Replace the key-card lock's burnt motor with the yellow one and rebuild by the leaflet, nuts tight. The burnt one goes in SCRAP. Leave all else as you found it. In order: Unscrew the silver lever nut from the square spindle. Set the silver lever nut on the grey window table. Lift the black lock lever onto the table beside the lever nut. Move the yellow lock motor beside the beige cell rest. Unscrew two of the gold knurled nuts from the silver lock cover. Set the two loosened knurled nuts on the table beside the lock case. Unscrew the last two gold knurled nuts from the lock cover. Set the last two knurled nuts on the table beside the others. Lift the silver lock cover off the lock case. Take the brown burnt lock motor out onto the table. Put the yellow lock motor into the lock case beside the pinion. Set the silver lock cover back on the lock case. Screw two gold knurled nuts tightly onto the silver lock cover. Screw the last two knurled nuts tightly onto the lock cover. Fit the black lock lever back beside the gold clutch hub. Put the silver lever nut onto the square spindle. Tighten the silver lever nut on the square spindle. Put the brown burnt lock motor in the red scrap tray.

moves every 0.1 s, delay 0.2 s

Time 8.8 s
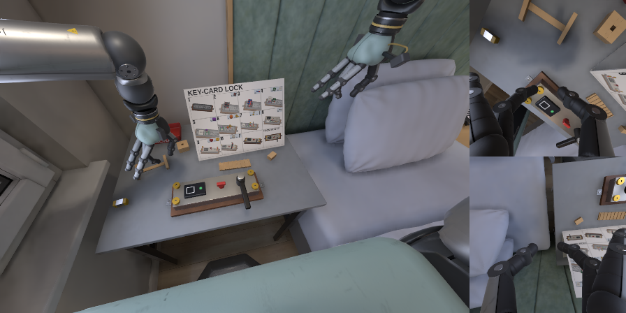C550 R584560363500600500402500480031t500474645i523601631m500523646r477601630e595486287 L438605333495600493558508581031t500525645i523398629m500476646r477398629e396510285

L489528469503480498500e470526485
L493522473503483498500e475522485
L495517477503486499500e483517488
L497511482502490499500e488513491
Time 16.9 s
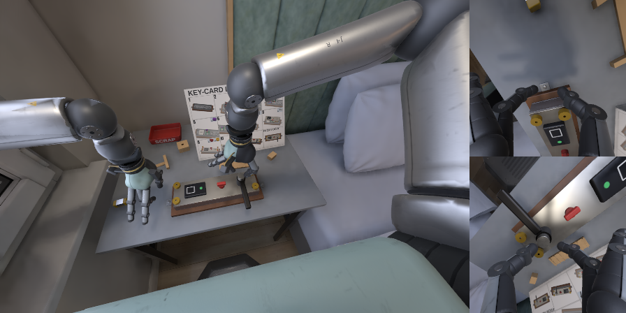C550 R503611326500600500410500543031t500474645i523601631m500523646r477601631e572512323 L431624314500600500517500599031t500525645i523398629m500476646r477398629e374529274

R500499500
R500494500e498494500 L500494499e500495501
R501487499e499486500 L500486499e500488501
R501479499e499480500 L501479499e501480501
R501474499e500478499 L501475499e501477500
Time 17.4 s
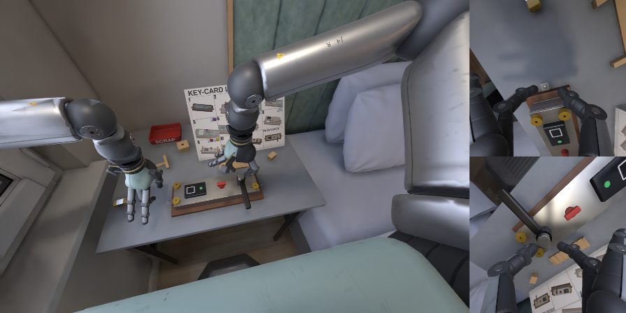C550 R504611326500600500410500543031t500474645i523601631m500523646r477601631e572512322 L431624314500600500517500599031t500525645i523398629m500476646r477398629e374529274

R501474499e500478499 L501474499e500478500
R500476499e500479500 L501475500e500479500
R500479499e499481501 L500479499e500481501
R501479499e499481501 L500480499e500480501
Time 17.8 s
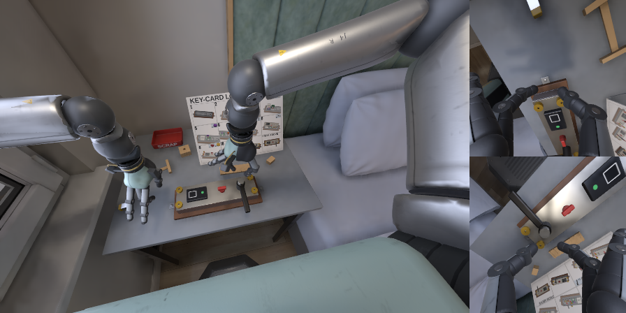C550 R504610326500600500410500543031t500474645i523601631m500523646r477601631e572511322 L431622314500600500517500599031t500525645i523398629m500476646r477398629e374528274

R501479499e499480501 L501479499e501479501
R501483499e498482502 L501482499e501481502
R500490499e497487503 L501489499e501487503
hold
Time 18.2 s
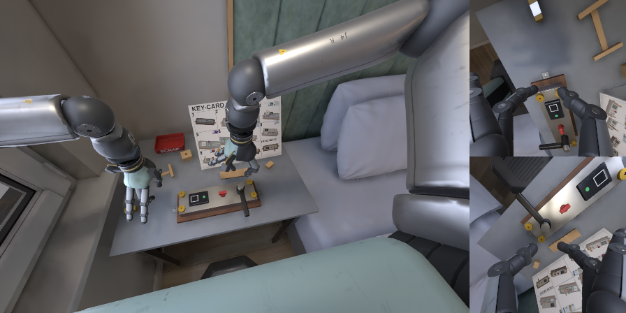C550 R504610326500600500410500543031t500474645i523601631m500523646r477601631e572511322 L431622314500600500517500599031t500525645i523398629m500476646r477398629e374528274

hold
hold
hold
hold
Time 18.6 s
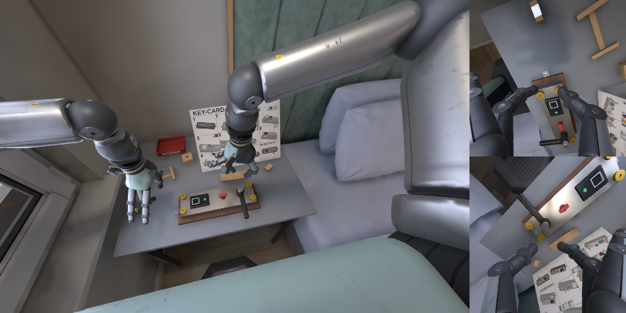C550 R504612326500600500410500543031t500474645i523601631m500523646r477601631e572512322 L431624314500600500517500599031t500525645i523398629m500476646r477398629e374529274

R502509498500503500500
R502521498500505500500
R502533498500508500500
R502540497501509500500
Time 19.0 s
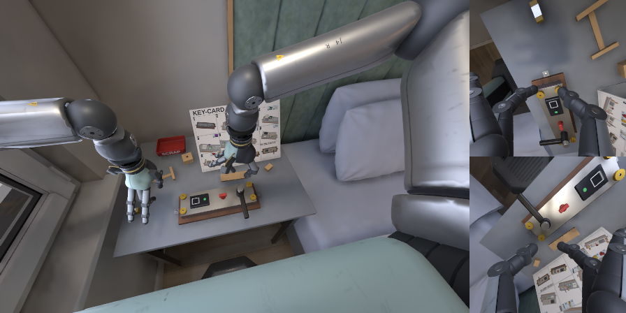C550 R504613326500600500410500544031t500474645i523601631m500523646r477601631e572513323 L431624314500600500517500599031t500525645i523398629m500476646r477398629e374529275

R502538496501507500500e493524511
R503532496500505500500e494519508
R502523498500503501500
R501517498
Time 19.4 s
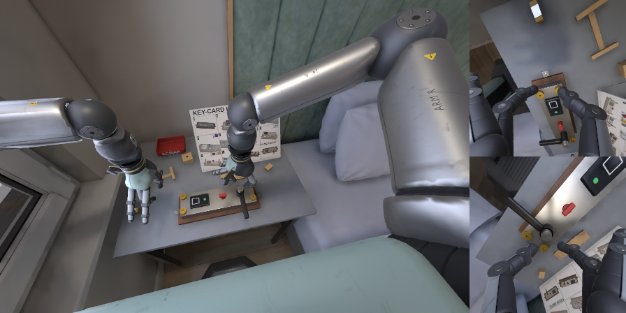C550 R504629325501600500416501554031t500474645i523601631m500523646r477601631e569523328 L431624314500600500517500599031t500525645i523398629m500476646r477398629e374529274

R501511499
R501508499
hold
hold
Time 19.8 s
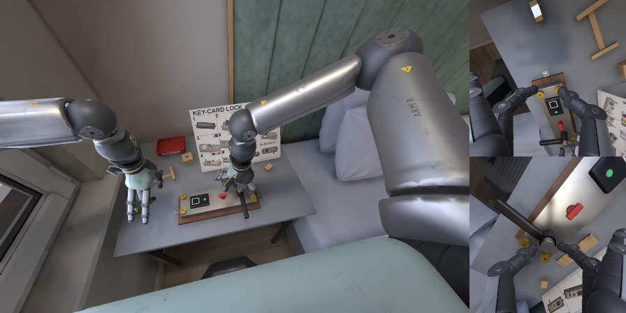C550 R505638324500600500418500557031t500474645i523601631m500523646r477601631e568529330 L431624314500600500517500599031t500525645i523398629m500476646r477398629e374529274

R500499499
hold
Rt500501500m500499500
Rt500504500m500496500
R501500500t500508500
Rt500504500m500496500
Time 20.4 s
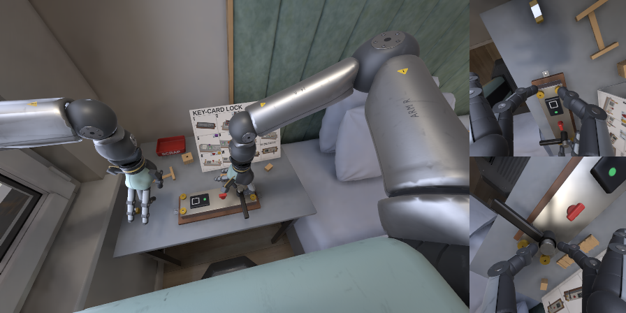C550 R505639324500600500418500557031t500475645i523601631m500523646r477601631e568529330 L431624314500600500517500599031t500525645i523398629m500476646r477398629e374529274

R502499499t500504500m500496500
Rt500499500m500499500
Rt500512496i500499500m500482493r500499500
R500500498501497500500t500524489i500497502m500465481r500497502
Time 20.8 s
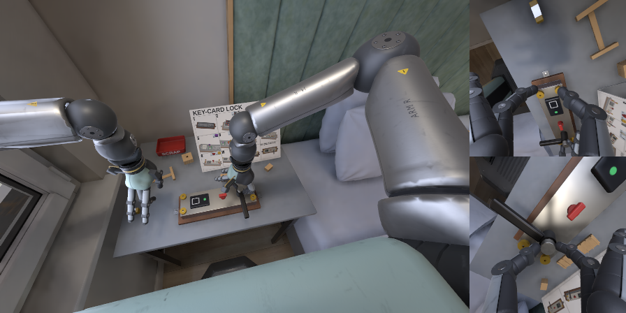C550 R505639325500600500418500557023t500479645i523601631m500519647r477601631e568529330 L432624314500600500517500599031t500525645i523398629m500476646r477398629e374529274

R500500498501493500500t500532482i500495504m500456470r500495504
R501499498500487500500t500531483i500495504r500495504
R501499499500484500500i500496503m500455470r500496503
R501499499500488499500i500497502r500497502
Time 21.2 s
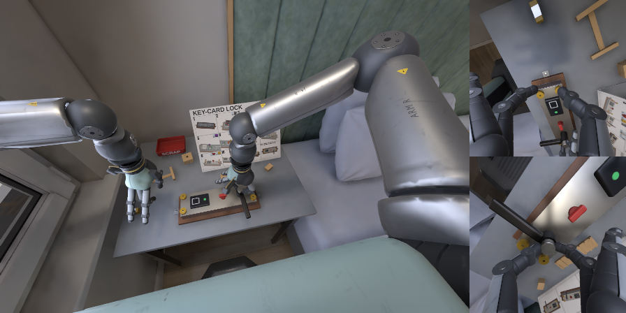C550 R505639324499600501414499550018t500482644i523594637m500518646r477594637e568529330 L432624314500600500517500599031t500525645i523398629m500476646r477398629e374529274

hold
hold
hold
R502499499499497500500i500501499r500501499
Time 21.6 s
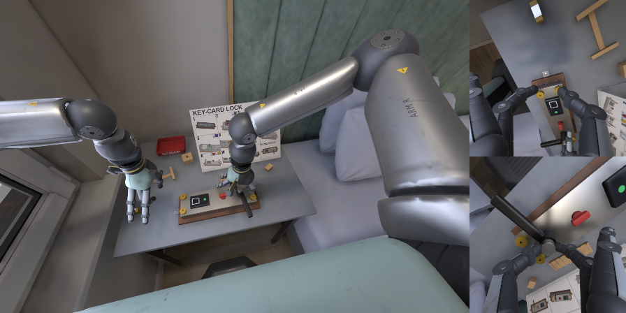C550 R505639324500600501408500538018t500482644i523588641m500518646r477588641e567529330 L432624314500600500517500599031t500525645i523398629m500476646r477398629e374529274

R502499499499493500500e499496499
R501499499500486500500
R501499499500482499500
R501499499500487499500
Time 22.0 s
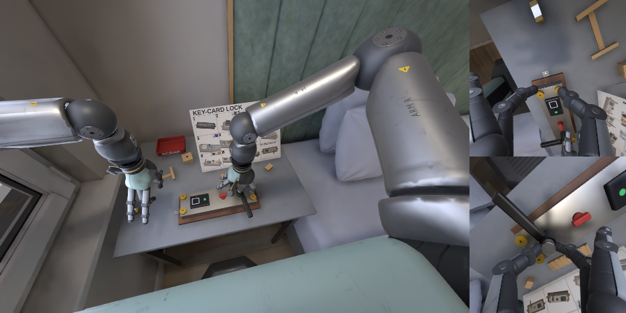C550 R505639324499600500405499532018t500482644i523585643m500518646r477585643e567528330 L432624314500600500517500599031t500525645i523398629m500476646r477398629e374529274

hold
hold
R501499499500497500500
R501499499500493500500
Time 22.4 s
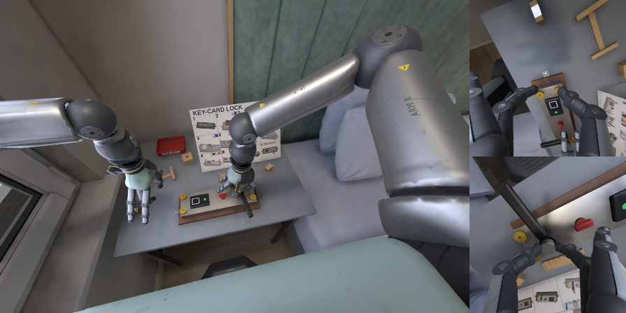C550 R505639324500600501402500519018t500482644i523584643m500518646r477584643e566527329 L432624314500600500517500599031t500525645i523398629m500476646r477398629e374529274

R501499499500487500500
R501499499499482499500
R501499499499480499500
R501499499500481499500
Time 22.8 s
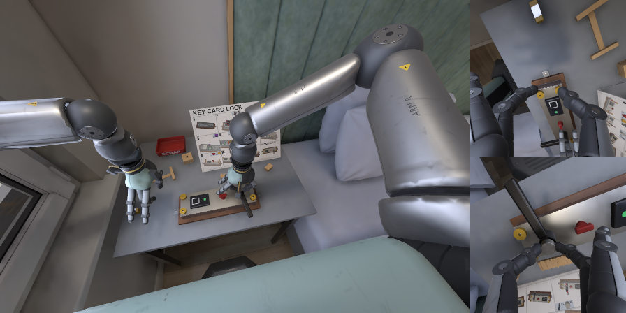C550 R505639324499600501400499505018t500482644i523584643m500518646r477584643e567527329 L432624314500600500517500599031t500525645i523398629m500476646r477398629e374529274

R502499499500488500500
Re499497499
R501499500
hold
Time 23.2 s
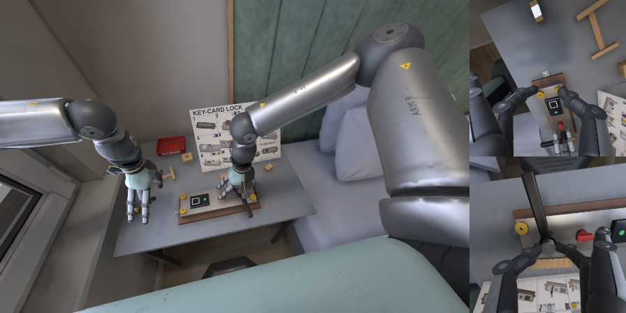C550 R505639324499600500401499483017t500483643i523584643m500518646r477584643e566526329 L432624314500600500517500599031t500525645i523398629m500476646r477398629e374529274

R501499499
R501499498501497499500
R501499497501493499500
R501499498500487500500
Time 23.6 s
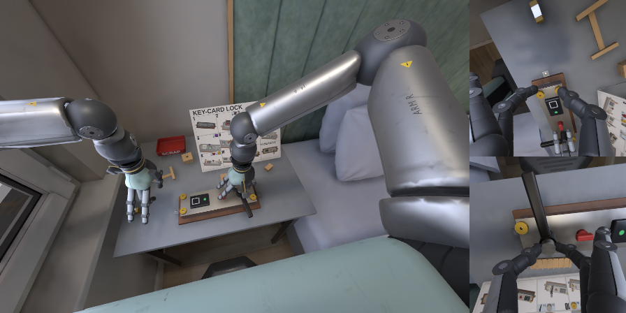C550 R505639324499600500401499483017t500483643i523584643m500518646r477584643e566525329 L432624314500600500517500599031t500525645i523398629m500476646r477398629e374529274

R501499499500483500500
R502499499500488499500
hold
R501499499
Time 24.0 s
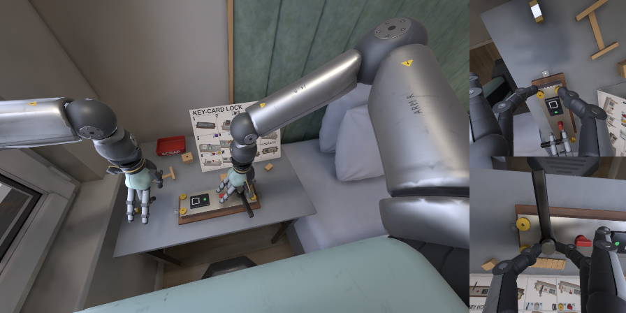C550 R505639324499600500406499465018t500483643i523584643m500518646r477584643e566525329 L432624314500600500517500599031t500525645i523398629m500476646r477398629e374529274

hold
R501499499500499500500
R501499499500497500500
R501499499500494499500
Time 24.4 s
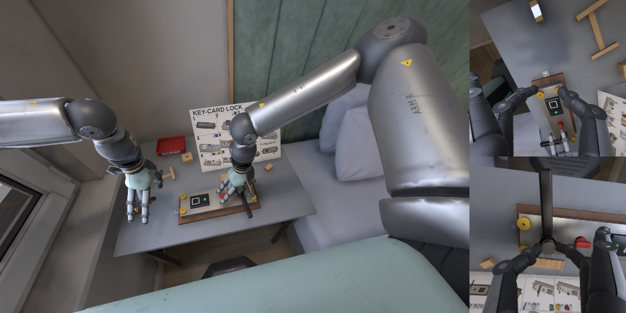C550 R505639324500600500407500463018t500483643i523584643m500518646r477584643e565525329 L432624314500600500517500599031t500525645i523398629m500476646r477398629e374529274

R501499499500487499500
R501499499500483500500e497496499
R501499499500488500500
hold
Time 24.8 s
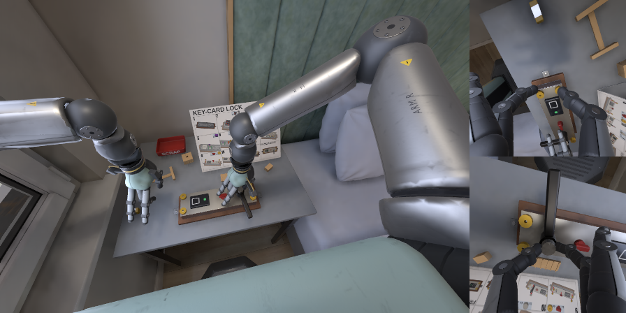C550 R505639324500600500413500451017t500483643i523584643m500518646r477584643e565524329 L432624314500600500517500599031t500525645i523398629m500476646r477398629e374529274

hold
R501499499501497499500
R501499498501493499500
R501499498500488500500
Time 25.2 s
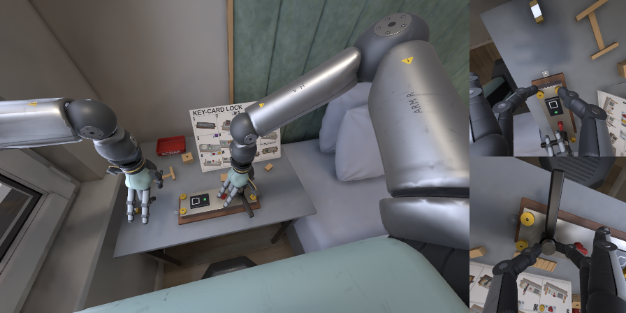C550 R505639324499600500417499444017t500483643i523584643m500518646r477584643e565523328 L432624314500600500517500599031t500525645i523398629m500476646r477398629e374529274

R501499499500483500500t500529485m500454469
R502499499500480499500
R501499498500481499500
R501499499500489500500
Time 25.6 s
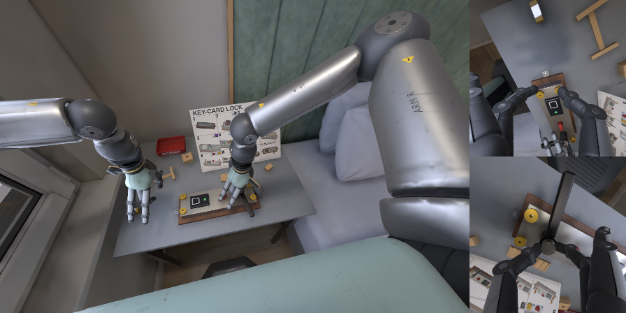C550 R505639324499600500430500429018t500483643i523584643m500518646r477584643e564523328 L432624314500600500517500599031t500525645i523398629m500476646r477398629e374529274

R501499499500496500500e497497499
hold
hold
Rt500523490i500504498m500463479r500504498
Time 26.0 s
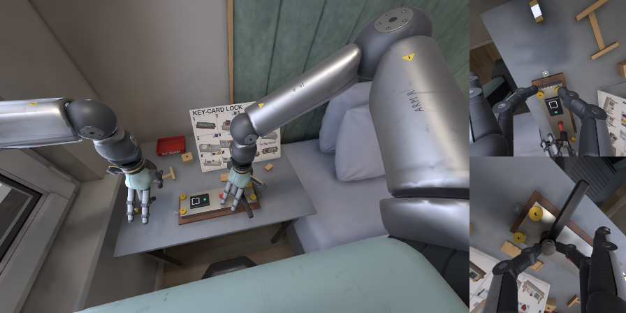C550 R505639324500600500441500419017t500483643i523584643m500518646r477584643e564522328 L431624314500600500517500599031t500525645i523398629m500476646r477398629e374529274

Rt500508497i500501499m500486495r500501499
Rt500499500i500499500m500500501r500499500
Rm500501500
hold
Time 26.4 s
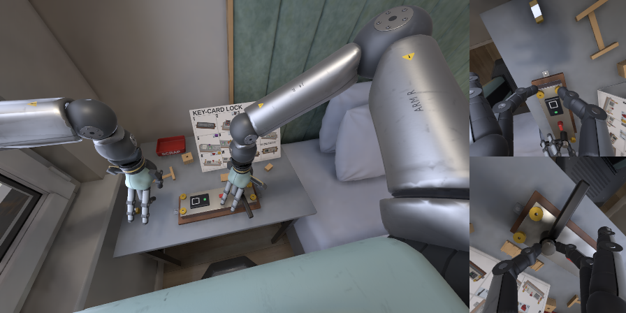C550 R505639324500600500441500419019t500482644i523585643m500518646r477585643e563521328 L432624314500600500517500599031t500525645i523398629m500476646r477398629e374529274

Rt500500499i500502500m500500499r500502500
Rt500497500i500504498m500503500r500504498
Rt500496500m500504500
Rt500496500
Ri500504497m500501500r500504497
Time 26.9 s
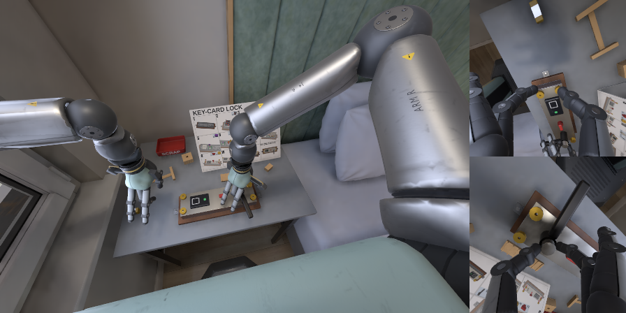C550 R505639324500600500441500419024t500480644i523585642m500521646r477585642e563521328 L431624314500600500517500599031t500525645i523398629m500476646r477398629e374529274

R501499499500504500500t500498501i500509493r500509493
R501499499501522500500i500510492r500510492
R501498499501541500500t500499501i500510492r500510492
R501498499500550500500i500508494m500501500r500508494e504507502
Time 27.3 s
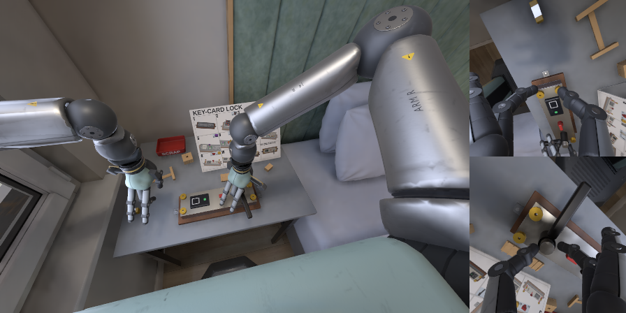C550 R505639324500600500439500421030t500476644i523590639m500523647r477590639e563521328 L432624314500600500517500599031t500525645i523398629m500476646r477398629e374529274

R500499499500552501500
R500499499500552501500
R501498499500552500500e504508502
R501498499500553500500
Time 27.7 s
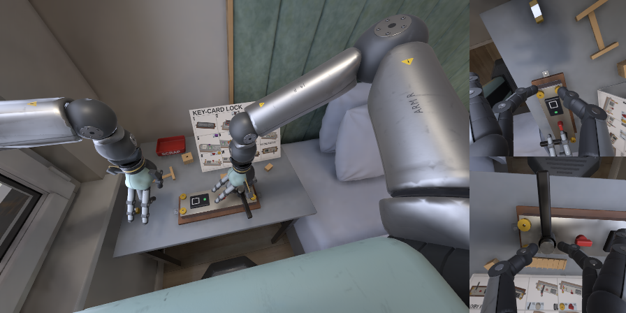C550 R505638324500600500402500478032t500475645i523602630m500524647r477602630e566525329 L432624314500600500517500599031t500525645i523398629m500476646r477398629e374529274

R500498499501552500500
R501499498501552500500i500500499r500500499e503508502
R501498498500548500500
R501498499500531500500i500501499r500501499
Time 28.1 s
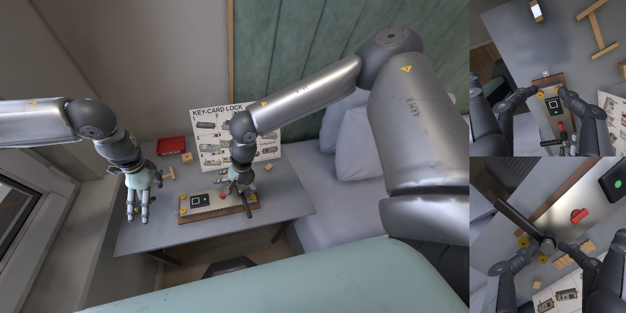C550 R505638324500600500416500554032t500475645i523602630m500524647r477602630e568529330 L432624314500600500517500599031t500525645i523398629m500476646r477398629e374529274

hold
R500500499i500503498r500503498
Ri500503497r500503497
Rt500501500i500502498m500498500r500502498
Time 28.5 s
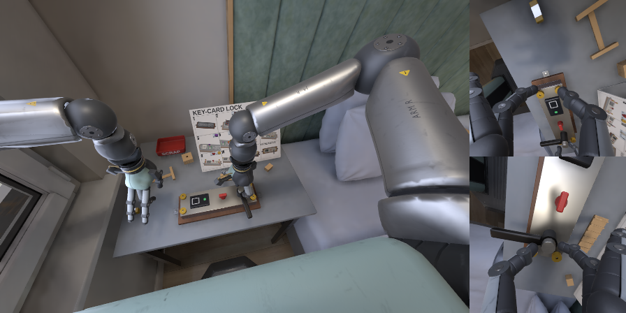C550 R505637324500600500449500586032t500475645i523600632m500524647r477600632e569530330 L431624314500600500517500599031t500525645i523398629m500476646r477398629e374529274

R502499500t500505500m500495500
R502499501
Rt500505500m500495500
R501500500t500501500m500498500
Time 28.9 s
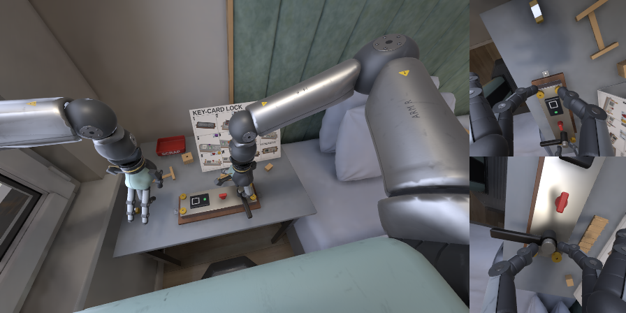C550 R505637324500600500448500586029t500476645i523602629m500522647r477602629e569530330 L432624314500600500517500599031t500525645i523398629m500476646r477398629e374529274

Rt500506498i500498502m500490497r500498502
R501499499500496500500t500511496i500494505m500482493r500494505
R501499499500476500500t500514495m500478491e498494499
R501499499500453500500i500494505m500480491r500494505
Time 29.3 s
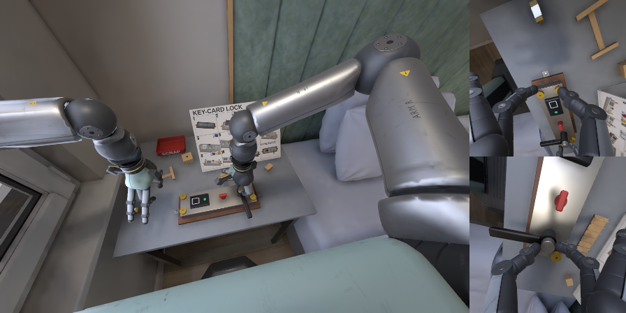C550 R505637324500600500448500585022t500480645i523602629m500519647r477602629e569531330 L431624314500600500517500599031t500525645i523398629m500476646r477398629e374529274

R500499499500443500500t500514495i500494505m500479491r500494505e495491498
R500500500500441500500i500493505r500493505
R500500500500440500500i500493505r500493505e494490498
R501500500500440500500
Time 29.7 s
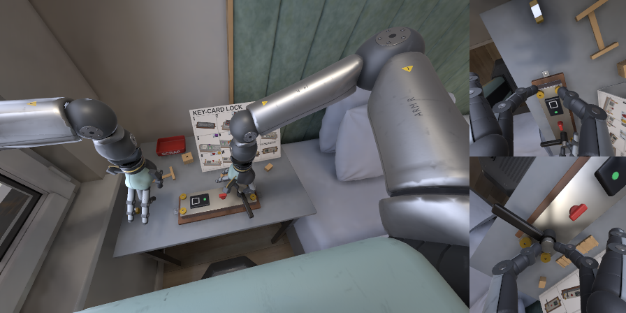C550 R506637324500600500410500543018t500481644i523595635m500517646r477595635e568527329 L431624314500600500517500599031t500525645i523398629m500476646r477398629e374529274

R500500499499441500500i500495503r500495503e495492498
R501501498499441500500t500509497i500498501m500486495r500498501
R502503499500441500500t500502499m500494498e493492497
R502503499500441500500
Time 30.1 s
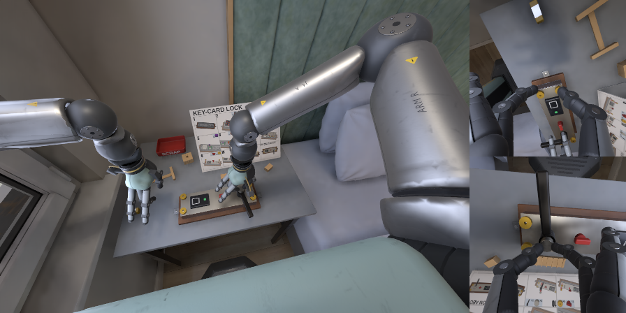C550 R505637324500600500410500456007t500486642i523588640m500511644r477588640e566523328 L431624314500600500517500599031t500525645i523398629m500476646r477398629e374529275

R501503499499441499500t500504499i500499500m500491497r500499500e492492498
R501503499499440499500t500505499i500498501m500490497r500498501e496499500
R501503499500441500500t500506499i500496502m500489496r500496502
R501503499499440500500i500495502m500490496r500495502
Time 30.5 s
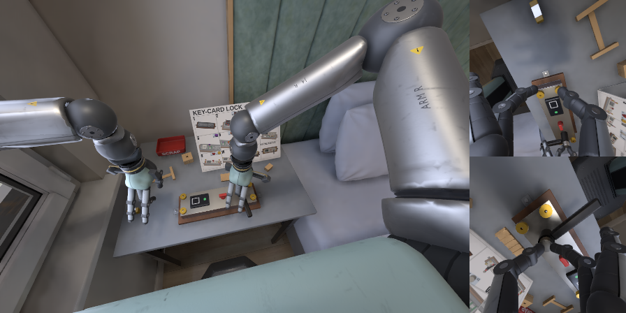C550 R505636324500600500479500402008t500486642i523587641m500511644r477587641e563518327 L431624314500600500517500599031t500525645i523398629m500476646r477398629e374529275

R501503499499440499500t500504499i500495502m500492497r500495502e500506503
R501504498499440500500t500501500i500495502m500495498r500495502
R501504498499441500500t500499500m500498499
R501504498499441499500t500498501i500501500m500501500r500501500e499506503
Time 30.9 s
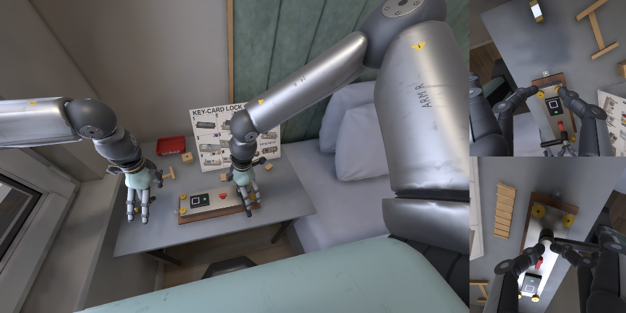C550 R505636325500600501563500422007t500486643i523581643m500511644r477581643e563518327 L431624314500600500517500599031t500525645i523398629m500476646r477398629e374529275

R501503498499441499500t500498501i500504498r500504498e500507503
R501503498499441500500t500500501m500496499
R501503498500440500500t500504499i500501499m500490496r500501499e500505502
R501503497500440499500t500506498i500499501m500487495r500499501
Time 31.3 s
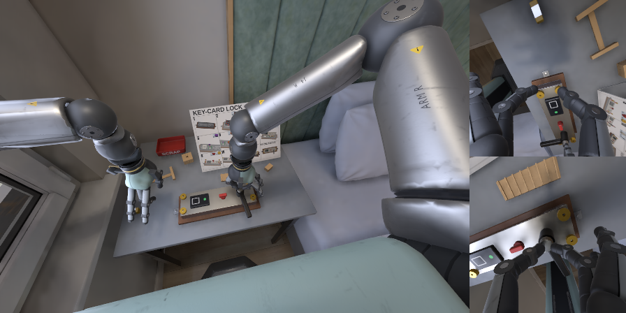C550 R505636325500600500600500500008t500486642i523581644m500512644r477581644e563518327 L431624314500600500517500599031t500525645i523398629m500476646r477398629e374529275

R501503498499440499500i500497502r500497502
R501503498499440499500t500505498i500497502m500488495r500497502
R501503498499440500500i500497501m500489496r500497501
R502504497500445500500t500504499i500498501m500490497r500498501e491493497
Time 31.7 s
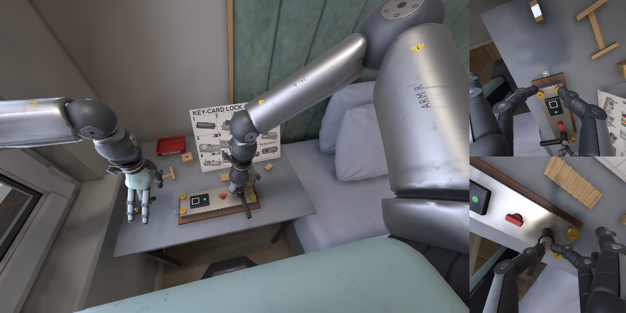C550 R505636325500600500562500578008t500486642i523581644m500512644r477581643e562517326 L431624314500600500517500599031t500525645i523398629m500476646r477398629e374529274

R502504497500465500500
hold
Ri500499500m500491497r500499500
Rt500503499m500492497
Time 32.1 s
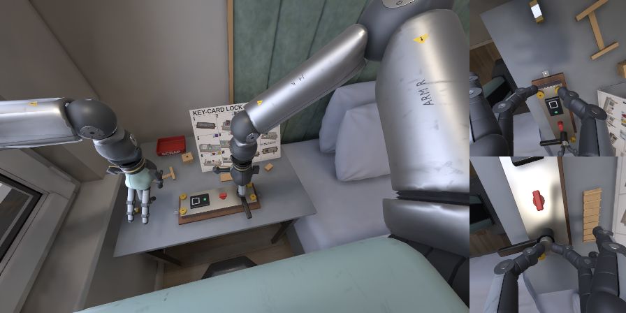C550 R505636325500600501493499600008t500486643i523578645m500512644r477578645e560513325 L432624314500600500517500599031t500525645i523398629m500476646r477398629e374529275

Rm500493498
Rt500499500i500507497m500498499r500507497
Rt500493502i500514492m500506502r500514492
Rt500489503i500518489m500511503r500518489
Rt500487503i500514491m500513503r500514491
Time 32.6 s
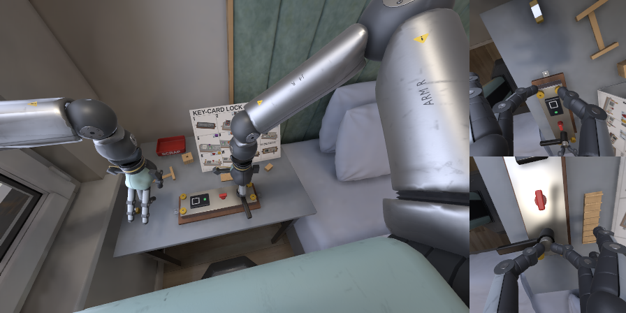C550 R505636325500600501491499600008t500486642i523581644m500512644r477581644e560513325 L432624314500600500517500599031t500525645i523398629m500476646r477398629e374529275

Rt500486503i500510493r500510493
Rt500486503i500508494m500504500r500508494
R501501499500500500500t500489502m500501500
R500499499500504500500t500499500
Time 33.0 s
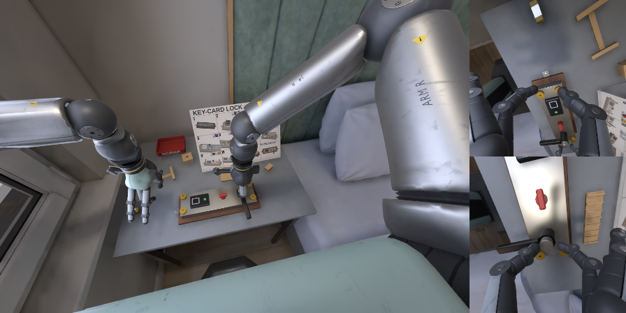C550 R505637324500600500491500600031t500476645i523598633m500524647r477598633e560513325 L432624314500600500517500599031t500525645i523398629m500476646r477398629e374529274

R500499499500525500500t500503500
R501500499501547500500
R501499499501557500500
R501499499500560501500e508511504
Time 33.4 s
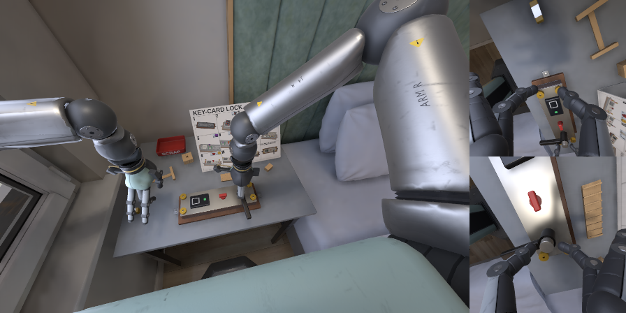C550 R505637324500600500516500599035t500472645i523603629m500524647r477603629e560515325 L432624314500600500517500599031t500525645i523398629m500476646r477398629e374529274

R501500500500559501500
R501500499500559500500
R501500499500560500500e504510503
R500499499501559500500
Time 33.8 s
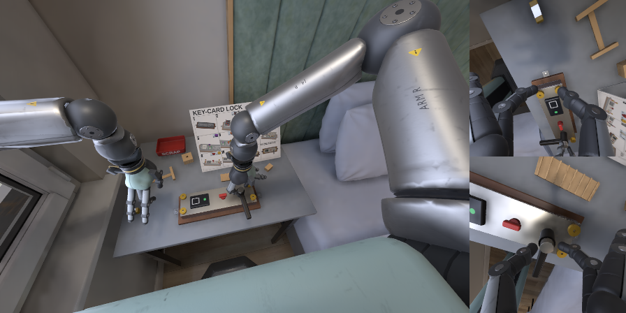C550 R506637324500600500587500549033t500474645i523603629m500524647r477603629e564519327 L431624314500600500517500599031t500525645i523398629m500476646r477398629e374529274

R500499499501559500500
R501499499500560500500
R501500499500560500500e504510503
R501500499501560500500
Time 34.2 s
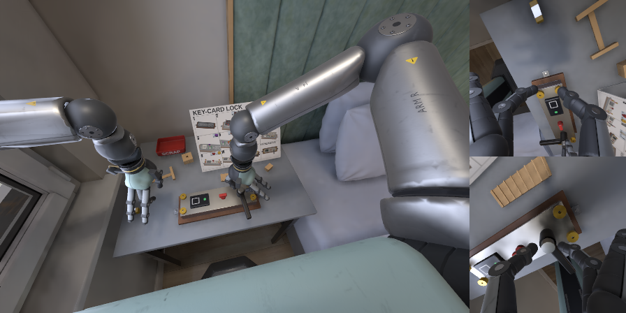C550 R505637324500600500593500463033t500474645i523603629m500524647r477603629e566524328 L432624314500600500517500599031t500525645i523398629m500476646r477398629e374528274

R500500499501560500500
R501499499500559500500e504509502
R501499499500560501500
R500499500501560500500
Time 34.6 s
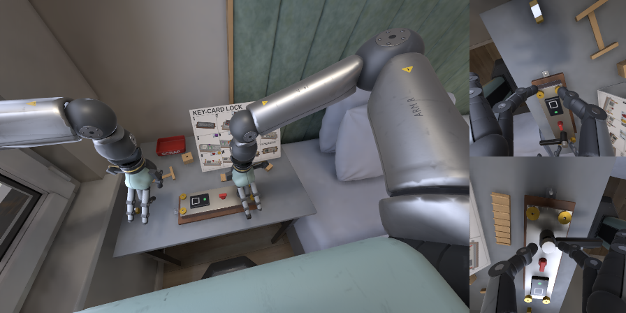C550 R505637324500600500529500404033t500474645i523603629m500524647r477603629e568528330 L432624314500600500517500599031t500525645i523398629m500476646r477398629e374528274

R500500499500560500500e501509502
R500500499500559500500
R501500499501560500500
R501500499501558500500e503509502
